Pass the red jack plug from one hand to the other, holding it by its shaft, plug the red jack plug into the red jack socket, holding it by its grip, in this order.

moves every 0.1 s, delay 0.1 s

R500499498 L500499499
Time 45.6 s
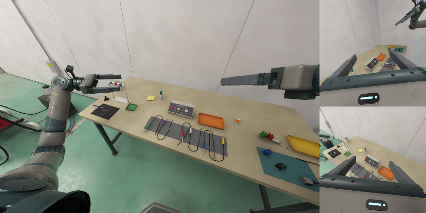C541 R571548336477550584597511520128e656559265 L447573383597507522522500402128e378621301

R500500498498501502500 L510501500499497501500
R500500498494502506500 L526505501497494503500
R500501497489503510500 L544511502495490506500
R500501496486503513500 L555516502493487507500
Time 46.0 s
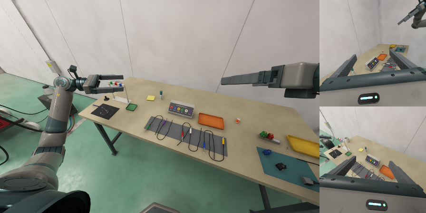C541 R571548336476554581597518517128e656559266 L454575384595511528528498404128e378622301

R499502496484504515500 L560520499492484508500e506505501
R499502496484504515500 L561522495492484507500e510506505
R498501496483505515500 L560524492492484507500e517509509
R498501496483504515460 L558526490492484507500e526512514
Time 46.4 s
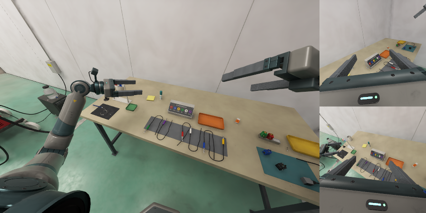C541 R571549335469564570592538507128e655558268 L476583383587524543546492412128e381624302

R497500496484504516460 L557529487492484508500e537517518
R498501496484504516460 L555530485493484508500e549521520
R498501495484505515460 L553532482492484508500
R498500495483505515466 L551533480492484508460
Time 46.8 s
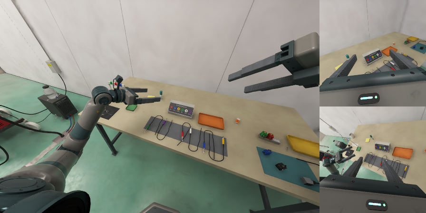C541 R570550334459570558583555492049e654559269 L495595379574537556563489423128e396631308

R497500495483504515500 L548535478492484508460
R497499496484504515500 L546537477492484508460
R497499496486504513500 L538532479493486507476
R497499497490503510500 L527524483495489505500
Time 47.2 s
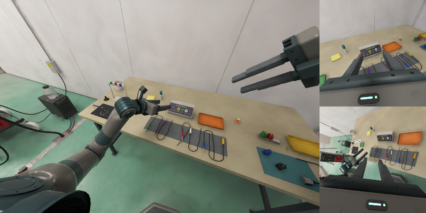C541 R569550333449573546571566476043e654560269 L512608371558549565578489438065e420639311

R497499497493502507500 L518516488496493504500
R497499498495501505500 L514512490497495503500e513496509
R497498498495501504500 L514511490497495502500e489475528
R498499499495501505500 L514512490498495502500e469449549
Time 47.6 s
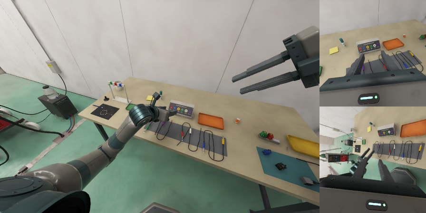C541 R568550333444572542566569469043e654561269 L519613367551553568583490445065e427639315

R497499499494502505500 L513514490497495503500e465429561
R498499499494502505500 L511517490496495503500e475421560
R498498498494502505500 L510519490496495503500e492428550
R498499497494501505500 L510519489495494503500e508446537
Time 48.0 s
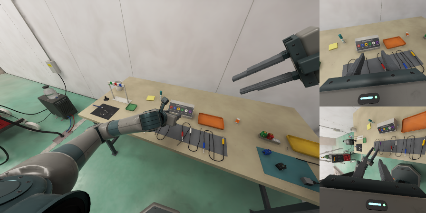C541 R568550332441571537560570462043e654562269 L524619364544557570587491452065e419614334

R498499497495501505500 L512518488495494503500e521465526
R498499497494501506500 L515521486495493504500e533477520
R498498498493502507500 L522531480494490506500e551484517
R498498498493502506500 L527541475492487507500e566485515
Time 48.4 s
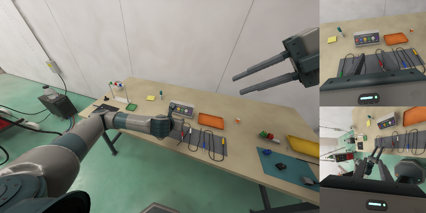C541 R568549332436569533555571456043e654563269 L529627359535562570592493461065e430604343

L528548473492486508500e571485511
R499500498498501502500 L523548476492486507500e564487506
R498499499 L515542482494488506500e549490502
L508532489495491504500e532493500
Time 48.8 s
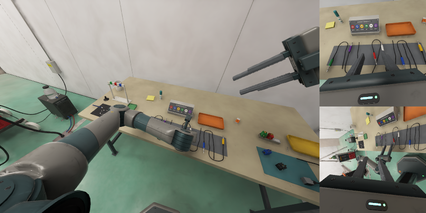C541 R567549332434568531551571452043e653563269 L538644351517571569597498478065e452600345

L502518495497495503500
hold
R498499499
hold
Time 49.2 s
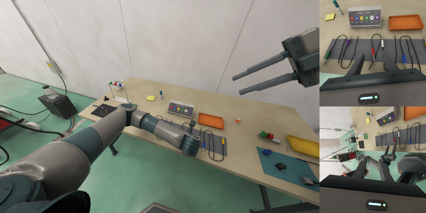C541 R567549332434568531551571452043e653564269 L539649350512573567598501482065e457599345

hold
hold
hold
R497498498 L498499499
hold
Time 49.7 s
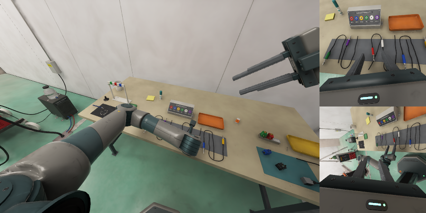C541 R567549332434568531551571452043e653564269 L539649350512573567598500482065e456599345

hold
hold
hold
L499506501500500500462e498495503
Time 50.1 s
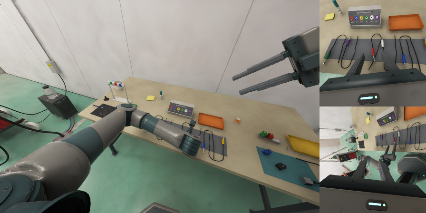C541 R567549331434568531551571452043e653563269 L539649350512573567598500482065e456599345

L499514503e500491504
L500522505e502488505
L500526505500501499500e503487505
L500526504e504488504
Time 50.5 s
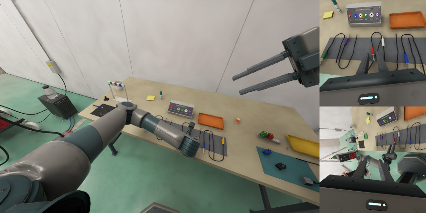C541 R567549331434568531551571452043e653563269 L539656352512573567598500482027e457596347

L499523502e505487504
L499517501499500500500e507488503
L499511500e506490503
L499506500e505490503
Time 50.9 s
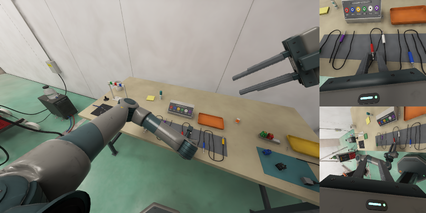C541 R567549331434568531551571452043e653563269 L539663353513573567598500481027e459592348

Le505489503
L499501499
hold
hold
